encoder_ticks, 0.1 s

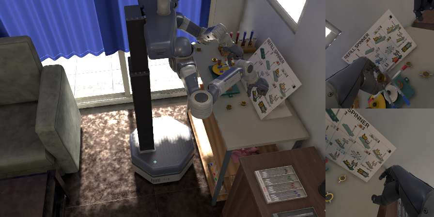R joints 81 91 -86 114 71 -63 37, 462 -319 1022, 0 0 -100, 100 0 0, 34, tips 15 13 124, 16 80 126, 7 44 74, -10 41 65, -21 39 59. L joints -5 56 -55 104 19 -111 57, 431 -65 1017, 0 0 -100, -98 17 0, 13, tips 15 -27 124, 15 -66 125, 7 -45 63, -10 -43 56, -22 -42 51. Torso joints 591. Base. Camera -152 -1248 2069, 9 65 -75, 99 -15 -2
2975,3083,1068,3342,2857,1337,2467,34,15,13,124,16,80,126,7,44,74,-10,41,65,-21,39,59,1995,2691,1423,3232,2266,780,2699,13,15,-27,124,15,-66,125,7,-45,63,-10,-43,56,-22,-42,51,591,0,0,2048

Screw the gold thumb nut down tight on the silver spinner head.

2974,3084,1068,3342,2857,1336,2468,34,15,14,124,16,80,126,7,44,74,-10,41,65,-22,40,59,2031,2681,1424,3248,2308,830,2614,0,16,-48,118,18,-46,119,7,-44,63,-10,-42,56,-22,-42,51,591,0,0,2048
